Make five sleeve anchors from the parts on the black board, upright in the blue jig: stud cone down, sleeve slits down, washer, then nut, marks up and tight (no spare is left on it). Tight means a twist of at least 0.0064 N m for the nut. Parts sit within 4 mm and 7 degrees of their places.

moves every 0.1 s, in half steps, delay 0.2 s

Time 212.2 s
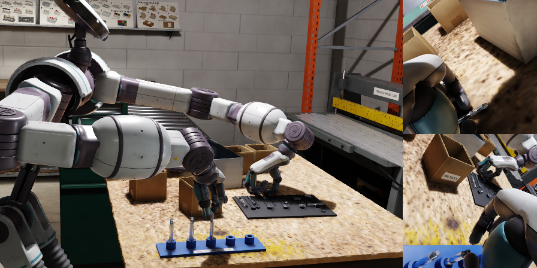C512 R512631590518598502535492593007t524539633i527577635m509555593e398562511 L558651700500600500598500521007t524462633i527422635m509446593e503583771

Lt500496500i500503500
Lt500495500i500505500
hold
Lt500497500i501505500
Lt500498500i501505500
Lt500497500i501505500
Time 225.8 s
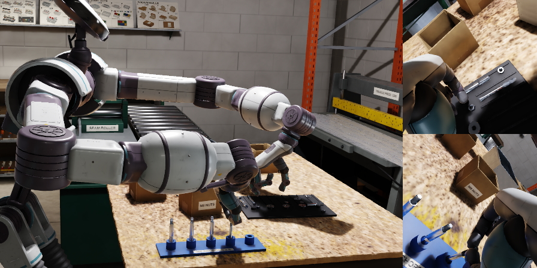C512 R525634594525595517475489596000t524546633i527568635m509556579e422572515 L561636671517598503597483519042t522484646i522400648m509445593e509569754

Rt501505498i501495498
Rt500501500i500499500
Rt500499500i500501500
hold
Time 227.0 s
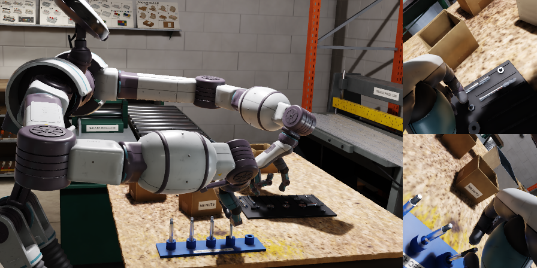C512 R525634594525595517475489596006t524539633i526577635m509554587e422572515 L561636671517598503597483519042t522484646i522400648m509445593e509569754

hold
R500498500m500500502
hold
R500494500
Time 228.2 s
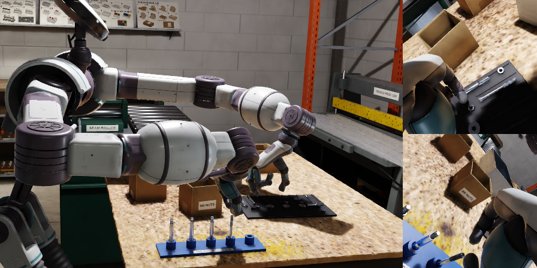C512 R525627594525595517475489596006t524539634i526577635m509554593e422570515 L561636671517598503597483519042t522484646i522400648m509445593e509569754

L500522503
L500538503
L500542503
L500532503
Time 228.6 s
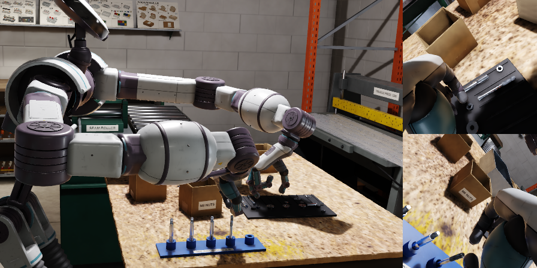C512 R525627594525595517475489596006t524539634i526577635m509554593e422570515 L561641671517599503597483519042t522484646i522400648m509445593e509571753

L500516508
L497504517
L493504528e496494528
L495502535
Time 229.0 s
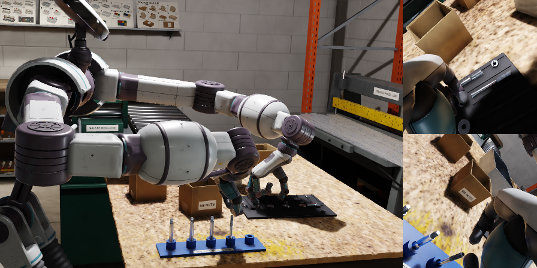C512 R525627594525595517475489596006t524539634i526577635m509554593e422570515 L561645672517599503597483519041t522484646i522400648m509445593e509574754

L495500538
L493500537
L493500537
L493498534
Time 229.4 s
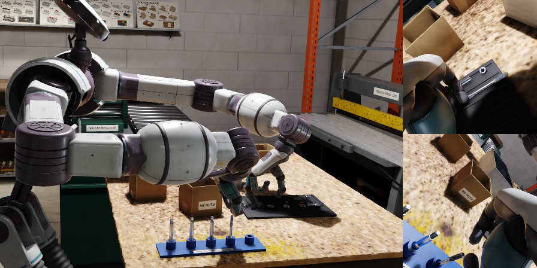C512 R525627594525595517475489596006t524539634i526577635m509554593e422570515 L559645679517598502597483519042t522484646i522400648m509445593e508573761

L496500525
L497500514
L498502507
L500500500
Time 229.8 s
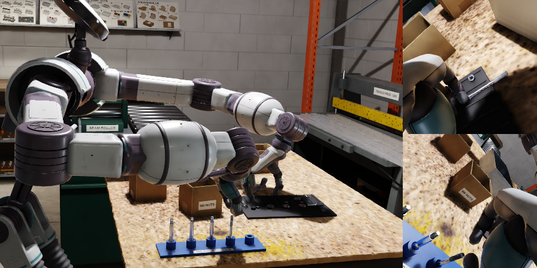C512 R525627594525595517475489596006t524539634i526577635m509554593e422570515 L558645686517598502597483519042t522484646i522400648m509445593e506573768

L502496496e503490494
L502490496
L500480497
L499478499
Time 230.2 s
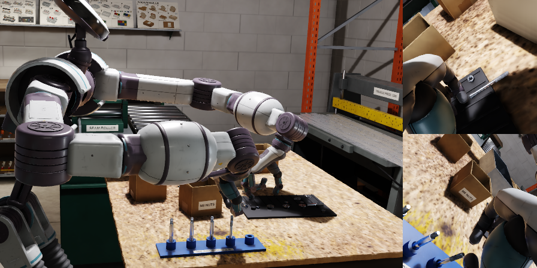C512 R525627594524595517475489596006t524539634i526577635m509554593e422570515 L558644685517598503597483519042t522484646i522400648m509445593e506572767

L500484500
hold
hold
L491486511500500503500t500499499i500501499
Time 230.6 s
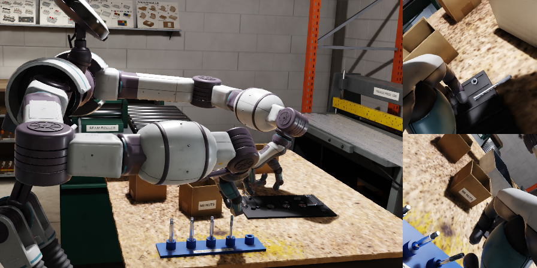C512 R525627594525595517475489596006t524539634i526577635m509554593e422570515 L558641685517598503597483519042t522484646i522400648m509445593e506571768

L479474522500500506500t501496493i501504493
L463478537498500510500t503492487i503507488
L452494545497500514500t502491489i502509490e483504549
L461508540497500514500t501490494i502509495e485508542
L477512525498500513500t500490498i501510498
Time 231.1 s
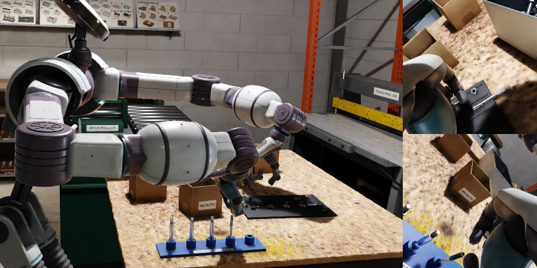C512 R525627594525595517475489596006t524539634i526577635m509554593e422570515 L552637691512599502597488519032t524478637i524406638m509445593e503570776

L490514510i501509499
hold
Lt500496500i500505500
Lt500501500i500501500
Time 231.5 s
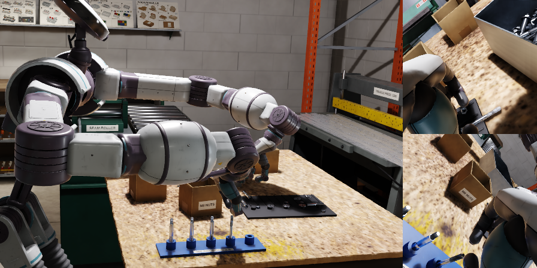C512 R525627594525595517475489596006t524539634i526577635m509554593e422570515 L548639695506600500598494519015t524467633i526418635m509445593e502572779

L499500501t501500499i501504499m500500498
Lt500502500i500501500m500501500
Lt500497500
L500500500t500496501m500500501
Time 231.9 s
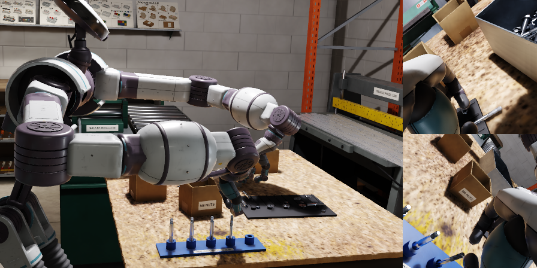C512 R525627594525595517475489596006t524539634i526577635m509554593e422570515 L547639695506600501598494519012t524466633i526422635m509445592e502572779

Lt500497499i500503499m500500499
L499500501t501493497i502508497m500500496
Lt500499500i500499500m499500500
Lm500500502
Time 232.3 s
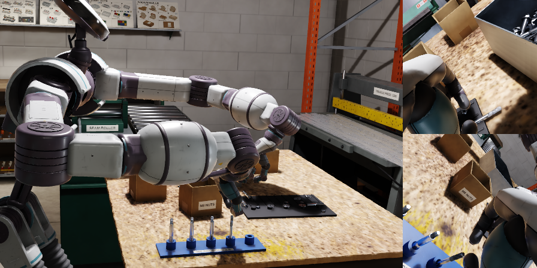C512 R525627594525595517475489596006t524539634i526577635m509554593e422570515 L547639695505600501598494519007t524462633i526423635m509446592e502572779

L499506501499500501500i499495502
L496518504498500504500
L491530508500498506500
L490538510498498507500
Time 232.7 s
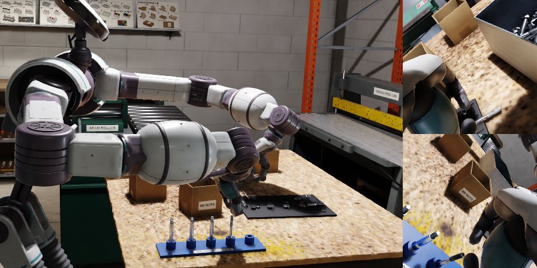C512 R525627594525595517475489596006t524539634i526577635m509554593e422570515 L547640696505600500598495519007t524462633i526422635m509446593e502573779

L491540508500498506500
L494536505500498503500e497514503
L497528503
L499518501499500501500
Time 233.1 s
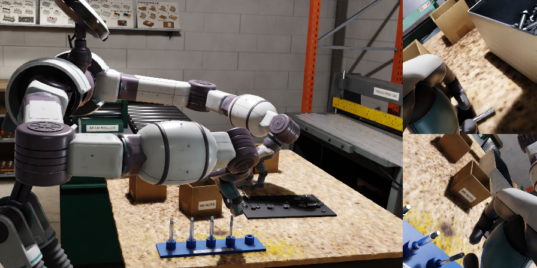C512 R525627594525595517475489596006t524539634i526577635m509554593e422570515 L545647697501600500598499520008t524462633i526422635m509446593e501577780

L500512500
L500506500
L500502500
hold
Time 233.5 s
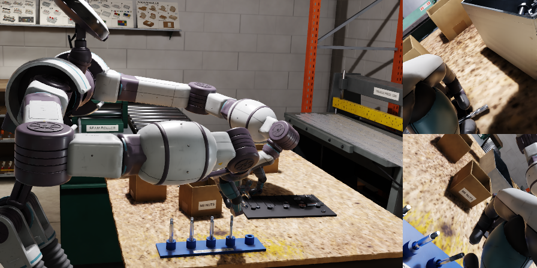C512 R525627594525595517475489596006t524539634i526577635m509554593e422570515 L545651698500600499598501521008t524462633i526422635m509446593e501579780

hold
L500502500t500495500i500503500
Lt500494500i500505500
hold
Li501505500
Lt500498500i501505500
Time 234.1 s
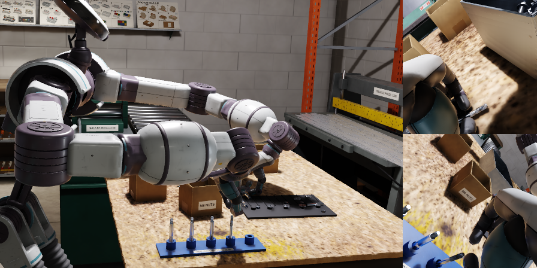C512 R525627594525595517475489596006t524539634i526577635m509554593e422570515 L545652698500600499598500521003t524458633i526424635m509446593e501579780

Li501505500
Lt500497501i500505500
Li500505500
Lt500501500i500501499m500500499
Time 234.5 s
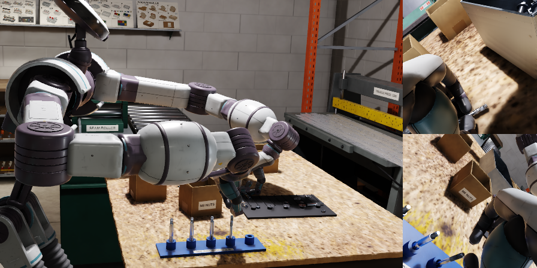C512 R525627594525595517475489596006t524539634i526577635m509554593e422570515 L545652698500600499598500521000t524455633i528431636m509446593e501579780

Lt501499498i501502497m500500497
Lm500501496
L500502500t500497499i500503499m500500496
Lt500496499m500500496
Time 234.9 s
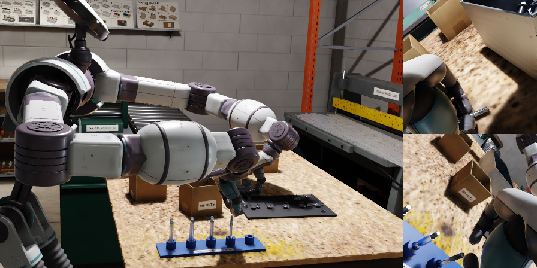C512 R525627594525595517475489596006t524539634i526577635m509554593e422570515 L545652698500600499598500521000t524455632i528432635m509446591e501579780

Li500503499m500500496
Lt500497499m500500496
R501488501 L500498500m500500496
R501464504500502497500 L500494500
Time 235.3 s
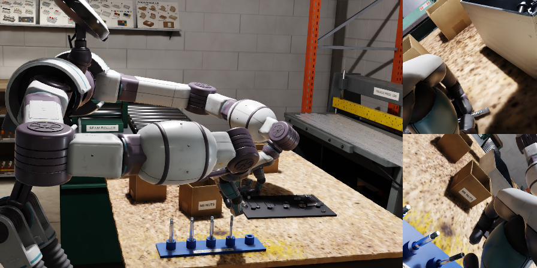C512 R525627594525595517475489596006t524539634i526577635m509554593e422570515 L545652698500600499598500521000t524454632i528433635m509446586e501579780

R505440520502506487500 L500486500t501497499m500499497
R510424543504514472500 L500480500
R514416561501520460500 L499470499
R516410570501524455500 L499454499m500499498
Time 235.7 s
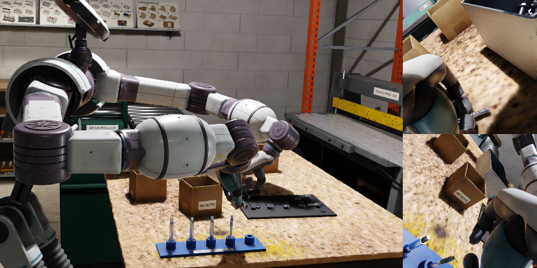C512 R526619597531594517478490597006t524539634i526577635m509554593e419568514 L545650698500600499598500521000t524454632i528433635m509445582e501578780

R519410573502524452500 L500434486503496500500e507462493
R520412571502524452500 L501416463508488503500e515452475
R518420566503520456500 L502404441513482505500e520448454
R515432557503516462500 L501404428517476506500e523450440
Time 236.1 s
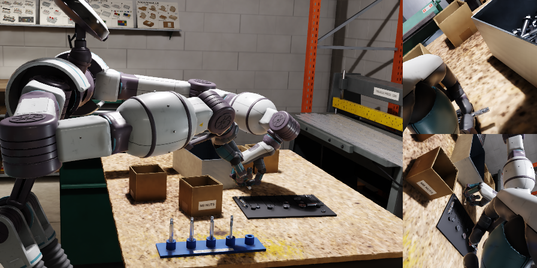C512 R532599611561579508493496600006t524539634i526577635m509554593e415565513 L545639696500600500597500523000t524454632i528433635m509444580e503571779

R513444546501514469500 L504412417521468511500e525454424
R509460536501510477500 L504434405526460516500e526468407
R506474521502506484500 L506450401529454519500e523476399
R503488509 L506462401529452519500e516482400
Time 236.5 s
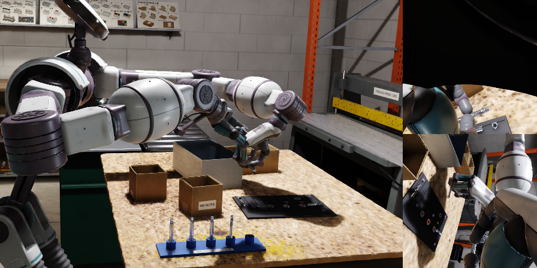C512 R535585622579562500504496600006t524539634i526577635m509554593e419565514 L544619680492599513591502542000t524454632i528433635m509444580e508562762

L507466403528450521500e512488404
R500500500 L506468404525450523500e507492405
L506470407522450526500e504500411
L510468408519452526500e500506418
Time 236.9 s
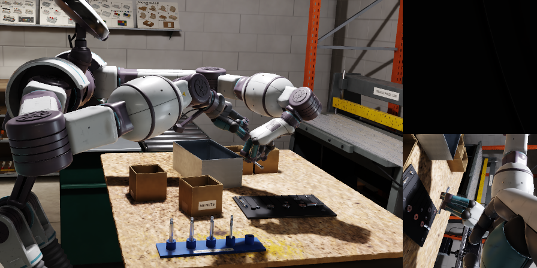C512 R536582624581558498505495600006t524539634i526577635m509554593e419565514 L545611662473592526573502568000t524454632i527433635m509444580e510559746

L510474411516452529500e498514428
L507474414513452532500e496526440
L507474422510454529500e497530456
L505480432509460524500
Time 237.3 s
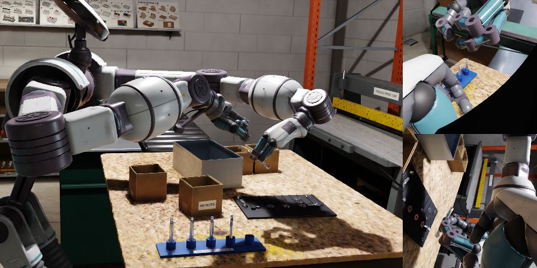C512 R536583624581558499505495600006t524539634i526577635m509554593e420565514 L545604643445580525544502590000t524454632i527433635m509444580e510560727

L503484448508468520500
L503488462505478514500
L502494476503486509500
hold
